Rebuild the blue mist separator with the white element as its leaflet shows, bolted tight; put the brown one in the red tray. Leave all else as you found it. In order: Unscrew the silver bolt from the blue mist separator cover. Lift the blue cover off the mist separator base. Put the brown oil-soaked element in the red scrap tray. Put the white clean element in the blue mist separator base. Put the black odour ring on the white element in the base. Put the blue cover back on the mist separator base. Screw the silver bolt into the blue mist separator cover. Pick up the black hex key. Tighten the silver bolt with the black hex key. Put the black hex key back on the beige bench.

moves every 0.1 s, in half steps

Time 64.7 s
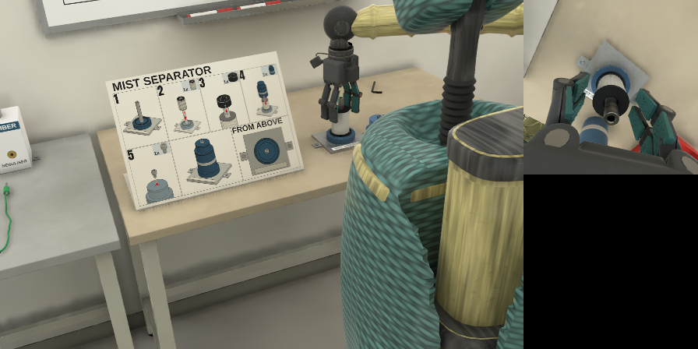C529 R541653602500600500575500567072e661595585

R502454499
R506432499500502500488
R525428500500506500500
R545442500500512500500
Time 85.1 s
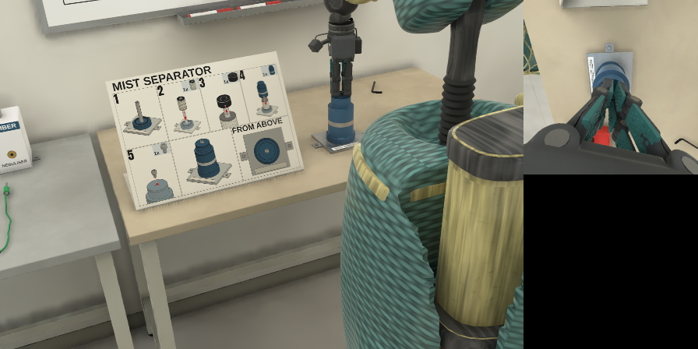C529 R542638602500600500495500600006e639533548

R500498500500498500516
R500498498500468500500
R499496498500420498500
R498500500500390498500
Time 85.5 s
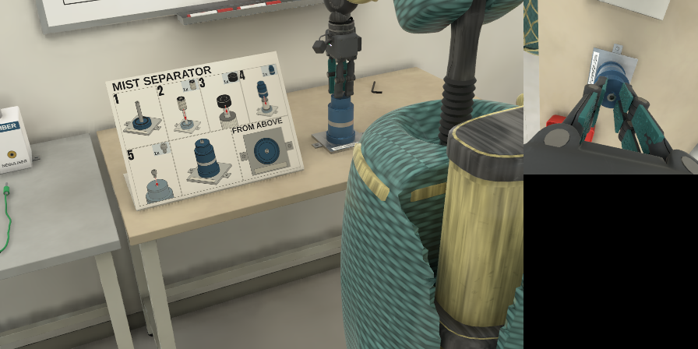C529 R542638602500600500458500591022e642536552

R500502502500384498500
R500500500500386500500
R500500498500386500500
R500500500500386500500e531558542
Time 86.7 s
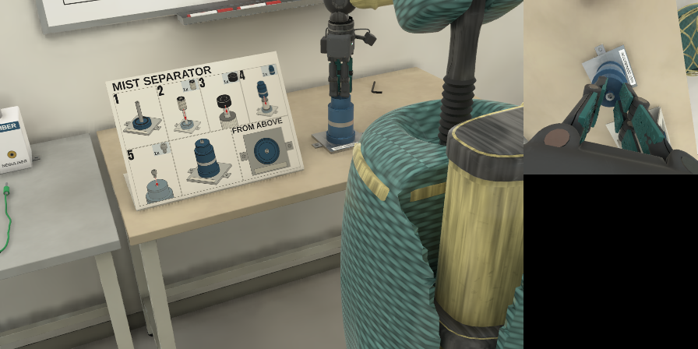C529 R542637602500600500479500402022e658567573

R500502502500390500500
R498500500500390498500
R499500498500392498500
R500502498499394498500
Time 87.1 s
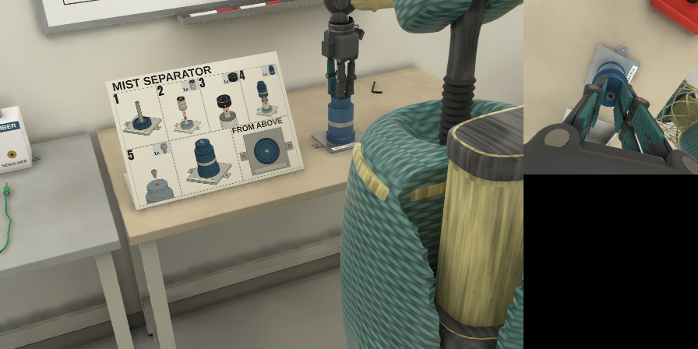C529 R542638602500600501557500417022e660575577

R500500500498396500500e502536517
R498500500500396500500
R498500500500396500500
R500500500500396498500
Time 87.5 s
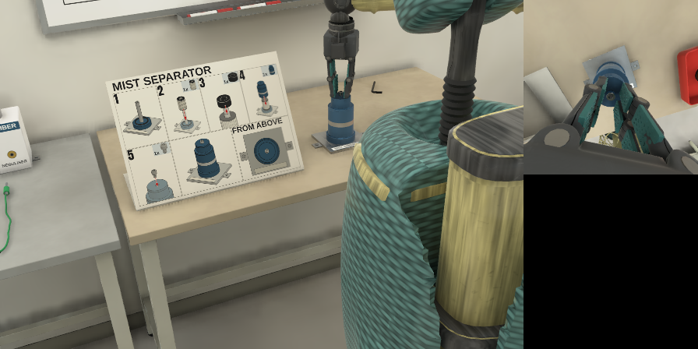C529 R542638602500600500598500481022e661582580

R498500500500396498500
R498500500500394498500e501532515
R500500500500394500500
R500500500500422500478
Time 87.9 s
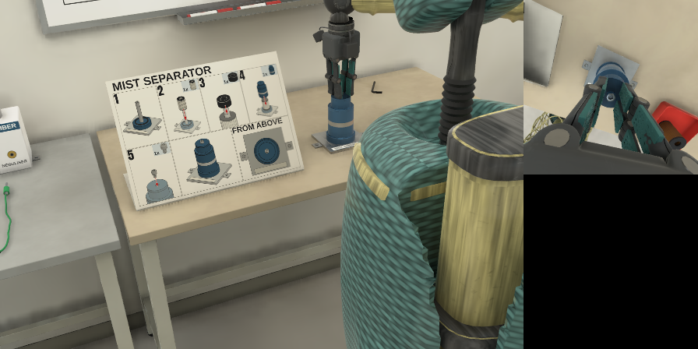C529 R542638602500600500584500554022e661588583

R499500498500500500500
R499500498500570500500
R498500500500600500500
R499500498500606500500
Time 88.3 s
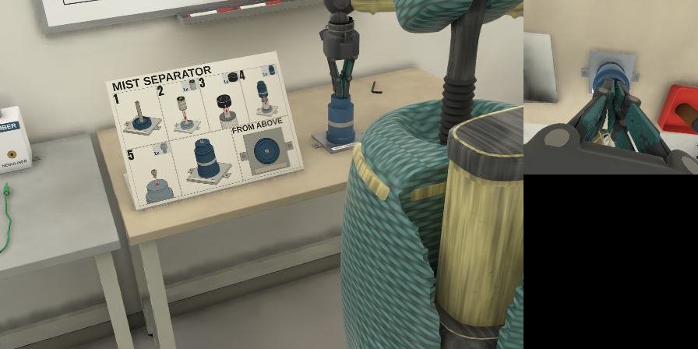C529 R542638602500600500600500509003e661585582

R500500498500604500500
R500500498500606500500e500478490
R500500498500606500500
R500500498500604502500
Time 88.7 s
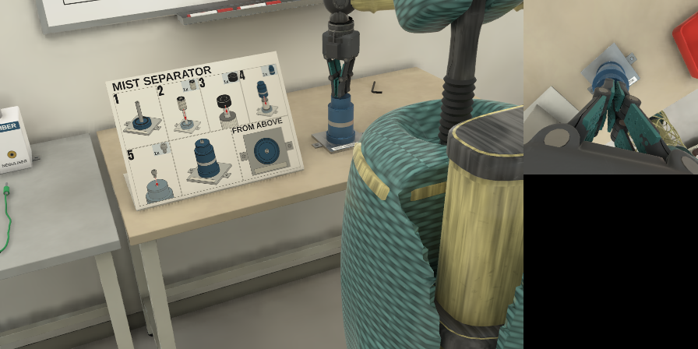C529 R542638602500600500577500436003e660580579

R499500498502604500500
R499500498500606500500
R499500498500608500500
R500500498500610500500
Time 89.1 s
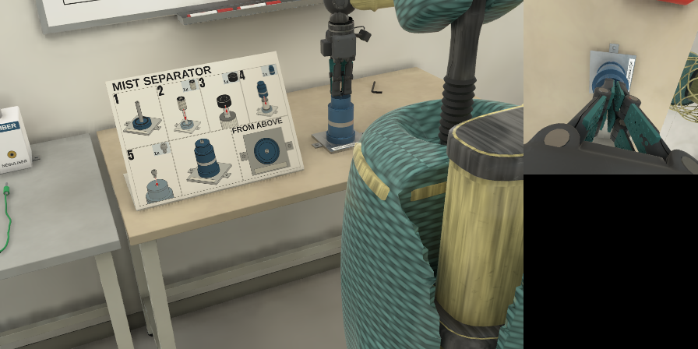C529 R542638602500600500508500400003e659572576

R500500498500610502500
R500500498500610502500
R499500498500610500500
R499500498500610500500e489464479
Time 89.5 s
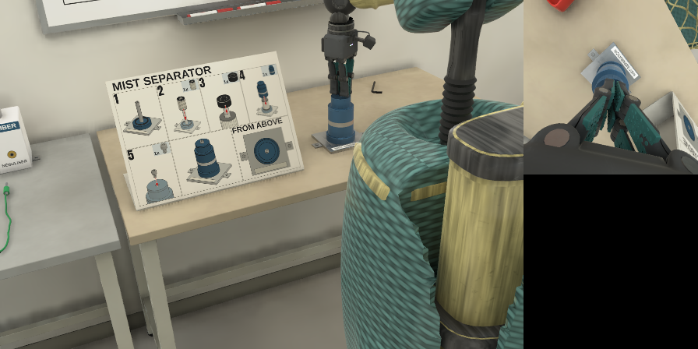C529 R542638602500600500433500426003e657564571

R499500498500610500500
R500500498500610500500
R499500498500610500500
R499500498500610500500
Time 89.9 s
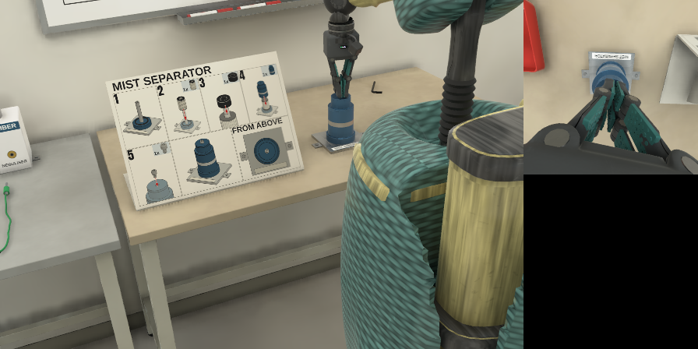C529 R542638602500600500400500499003e654555566

R499500498500612500500
R499500498500612500500
R499500498500614500500
R499500498500614500500
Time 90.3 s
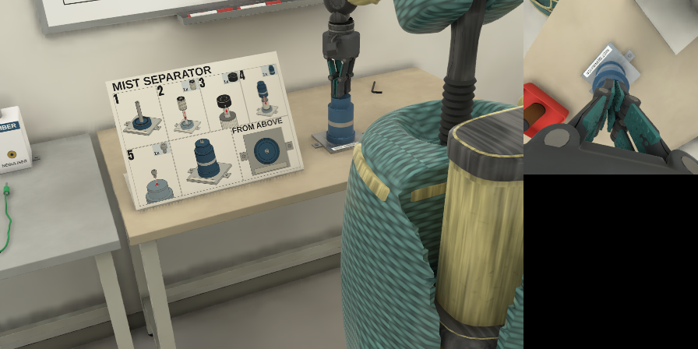C529 R542638602500600500433500574003e648545559

R499500498500616500500
R499500498500616500500
R499500498500580500500
R499500498500532500500
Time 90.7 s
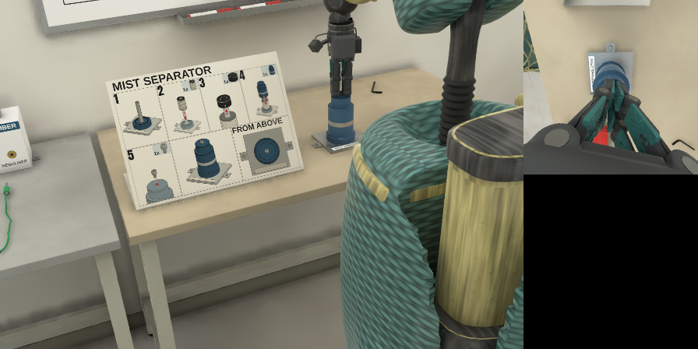C529 R542638602500600500494500600003e640534549

R500500498500506500500
hold
R499500498500496500516
R499500498500458500500
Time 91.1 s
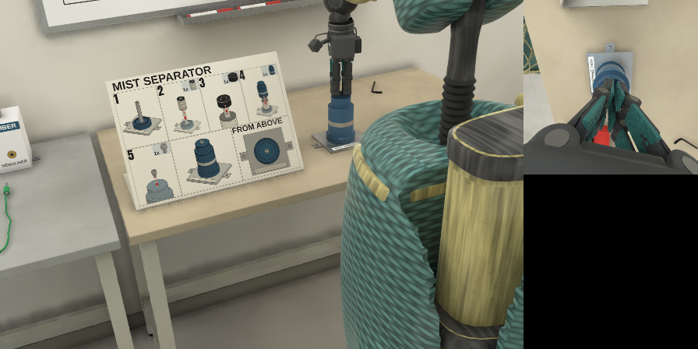C529 R542638602500600500491500600012e640533549

R499500498500412500500e543548543
R500502502500388500500
R501500502500382500500
R498498500500384500500
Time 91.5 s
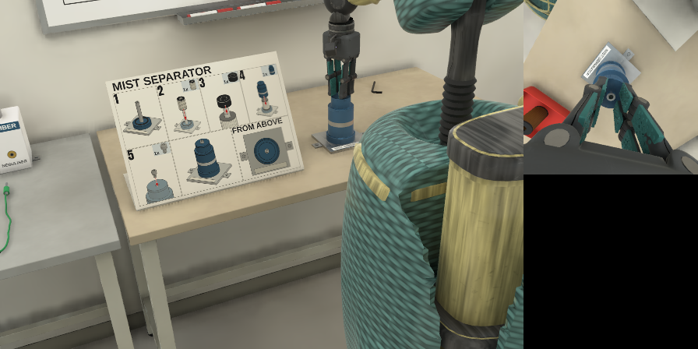C529 R542638602500600500421500561022e648544558

R498500500500384500500
R500502500500388498500
R500500500500390498500
R499498498500390500500
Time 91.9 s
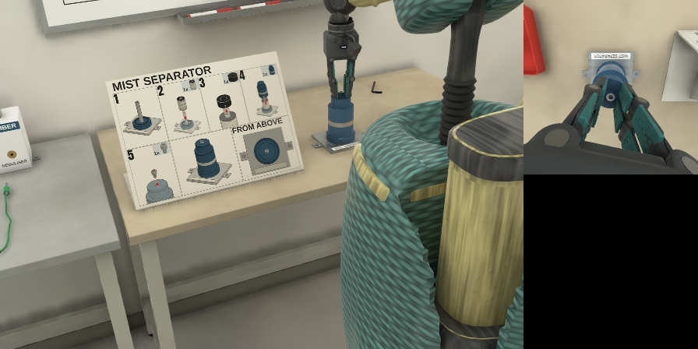C529 R542638602500600501402500483022e654555566

R500500500500390500500
R500502500500390500500
R498502500499390498500
R498500500500392498500e510544527
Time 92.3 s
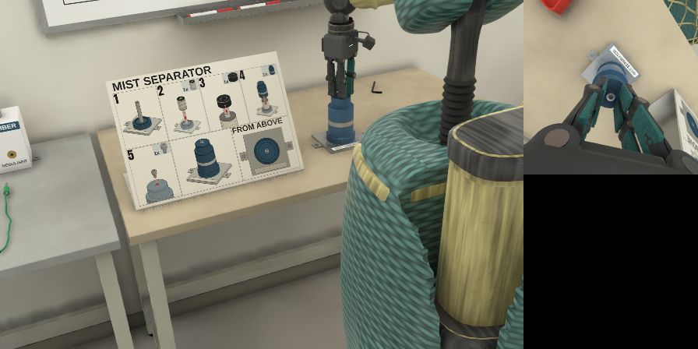C529 R542638602500600500445500416022e657564571

R498500500500390500500
R500500500500390500500
R500500498500390498500
R499500498500390498500
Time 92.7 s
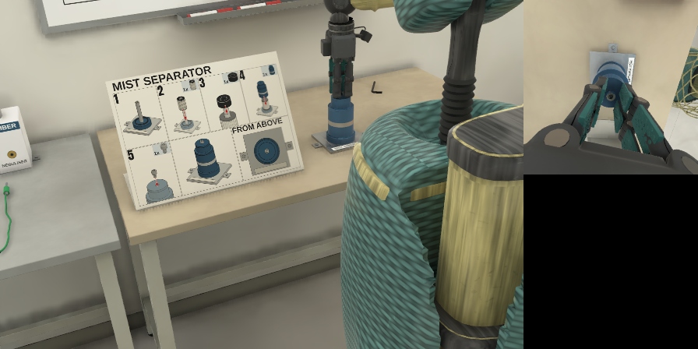C529 R542638602500600501523501403022e660572576

R500500500499392498500
R500500500498394500500e504538517
R498500500500394500500
R498500500500396500500
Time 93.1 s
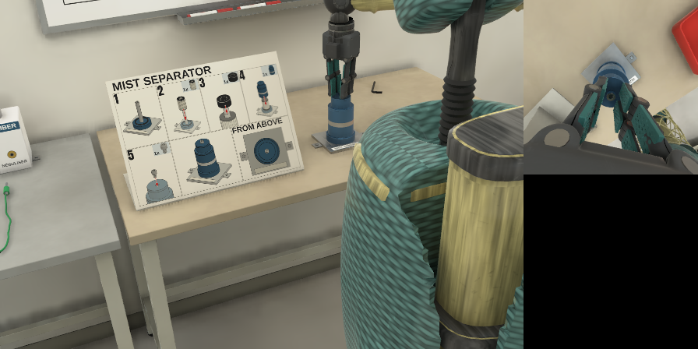C529 R542638602500600500586500449022e661580579

R500500500500396498500
R500502500500396498500
R499500498500396500500e501532515
R499500498500396500500
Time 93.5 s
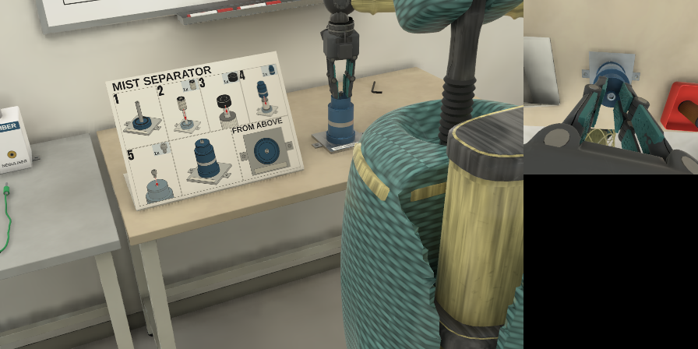C529 R541638602500600500597500523022e661586582

R500500500500396498500
R500500500500434498478
R498500500500514500500
R498500500500580500500
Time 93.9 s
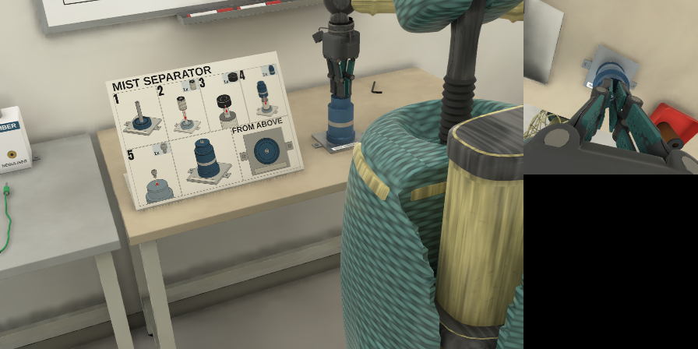C529 R542638602500600500590500543005e661588583

R498500500500602500500
R498500500500606500500e500478490
R498500500500606502500
R498500500500606502500
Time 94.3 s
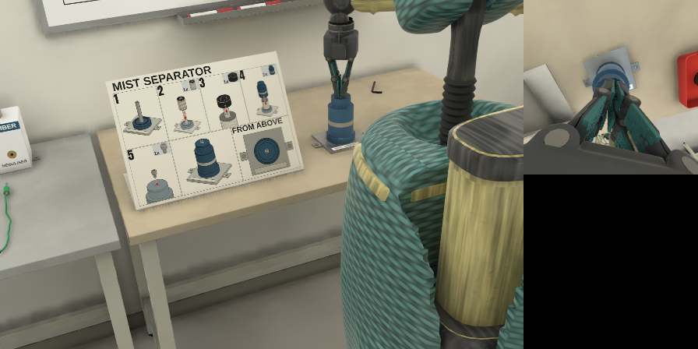C529 R542638602500600500594500466003e661583581

R498500500500606500500
R498500500500604500500
R498500500502604500500
R498500500502608500500
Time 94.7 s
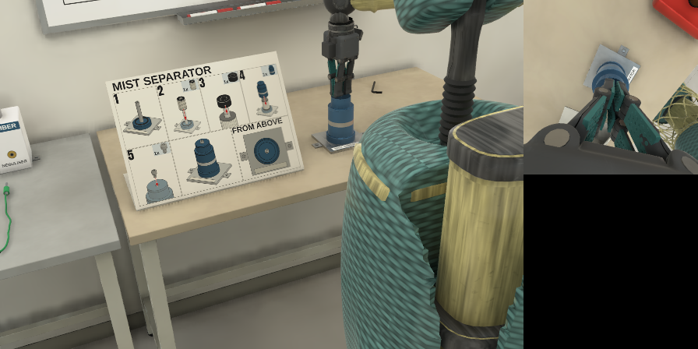C529 R542638602500600500543500410003e660576578

R498500500500610500500
R498500500500610500500e495470485
R498500500502610500500
R498500500502610500500
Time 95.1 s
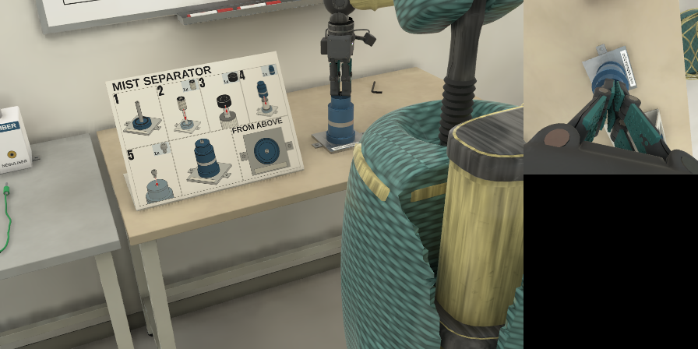C529 R542638602500600500464500407003e658569574

R498500500500610500500
R498500500500610502500
R498500500501608502500
R498500500502610500500
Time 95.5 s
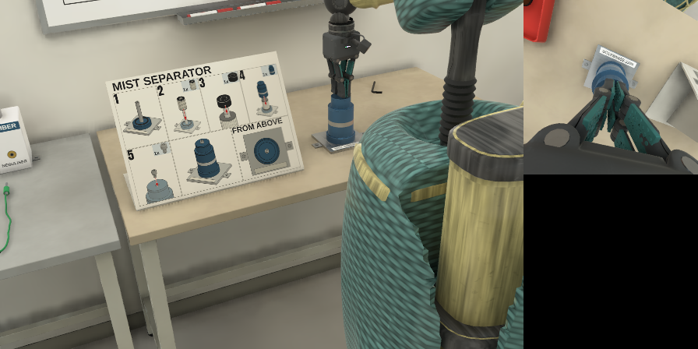C529 R542638602500600500407500462003e656560569

R498500500500610500500
R498500500500610500500
R498500500500610500500e478454470
R498500500500614500500
